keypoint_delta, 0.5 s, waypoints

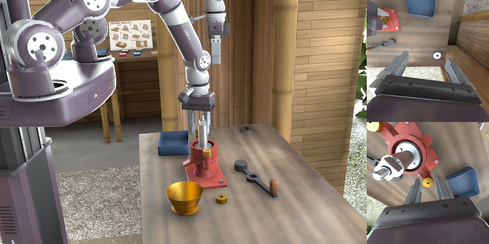R 31 427 1076, 0 100 1, -93 0 36, 36. L 103 234 1272, 0 100 0, 8 0 100, 94. Base. Camera 552, -2 35 94, 100 5 0

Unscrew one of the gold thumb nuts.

R499500501449500463554500534 L500500501500501499500500499 B500500500
